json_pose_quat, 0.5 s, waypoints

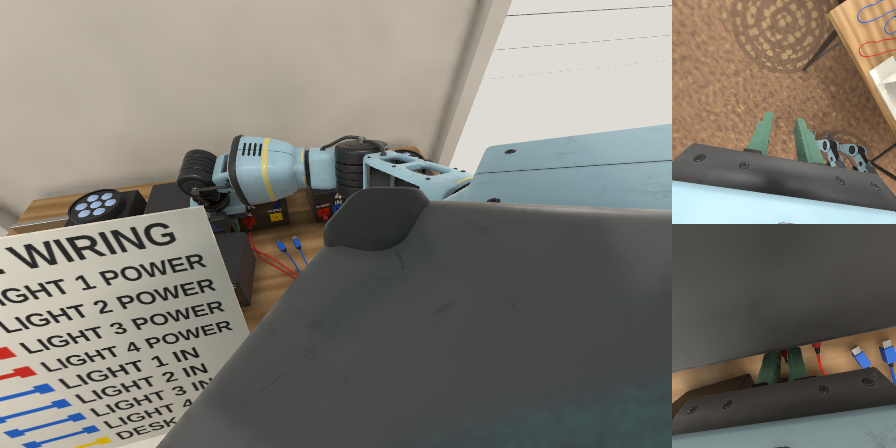R 606 -306 47, 14 -14 -98, -70 -72 1, 11. L 287 571 332, 35 0 -94, -1 -100 0, 30. Base. Head -58 48. Camera 138 -66 566, 36 -57 -74, -85 -53 0
{"right": {"position": [0.606, -0.306, 0.047], "rotation": [0.039, 0.922, -0.374, 0.090], "gripper": 0.011}, "left": {"position": [0.287, 0.571, 0.332], "rotation": [0.001, -0.984, 0.003, -0.176], "gripper": 0.030}, "base": [0.000, 0.000, 0.000], "head": [-1.011, 0.838]}

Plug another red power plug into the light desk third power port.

{"right": {"position": [0.613, -0.311, 0.045], "rotation": [0.039, 0.922, -0.374, 0.094], "gripper": 0.000}, "left": {"position": [0.288, 0.570, 0.331], "rotation": [0.002, -0.984, 0.003, -0.175]}}
